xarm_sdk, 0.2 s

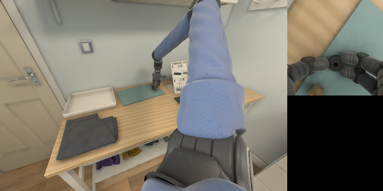R 590 -896 793, 0 -1 -100, -11 99 -1, 20, tips 0 -23 158, 15 20 160, -15 19 160. Base. Head -52 33. Camera 109 -78 1325, 52 -65 -55, -78 -62 0
arm.set_servo_cartesian([589.7, -895.5, 792.9, -179.7, 0.2, -173.8])
arm.set_gripper_position(111)
arm.move_thumb(0.0, -23.0, 157.8)
arm.move_index(15.2, 19.7, 160.0)
arm.move_middle(-15.2, 19.1, 159.6)
base.move(0.0, 0.0, 0.0)
head.move(-51.6, 33.2)

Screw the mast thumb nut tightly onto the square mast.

arm.set_servo_cartesian([587.9, -895.6, 798.7, -179.7, 0.2, -173.8])
arm.set_gripper_position(23)
arm.move_thumb(0.0, -18.6, 156.0)
arm.move_index(15.2, 15.2, 158.0)
arm.move_middle(-15.2, 14.7, 158.0)
head.move(-51.5, 33.2)
